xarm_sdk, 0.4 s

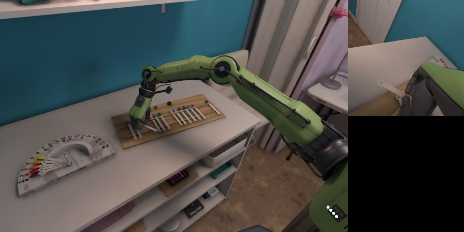R 504 -566 70, -5 -8 -100, 76 64 -9, 0, tips 17 35 106, 19 55 108, 6 43 70, -10 40 62. Base. Camera 592 72 659, -26 -73 -64, -95 30 4
arm.set_servo_cartesian([503.5, -566.1, 70.5, -174.8, 1.5, 130.0])
arm.set_gripper_position(0)
arm.move_thumb(17.3, 34.9, 105.9)
arm.move_index(18.7, 55.3, 107.5)
arm.move_middle(6.5, 43.2, 70.4)
arm.move_ring(-9.9, 40.5, 62.3)
base.move(0.0, 0.0, 0.0)

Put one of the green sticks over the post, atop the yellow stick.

arm.set_servo_cartesian([504.9, -538.1, 86.8, -172.1, 1.0, 146.4])
arm.move_thumb(17.4, 36.8, 105.0)
arm.move_index(18.5, 54.5, 106.8)
arm.move_middle(6.4, 43.2, 70.8)
arm.move_ring(-9.9, 40.5, 62.8)
base.move(0.1, 0.0, 0.0)
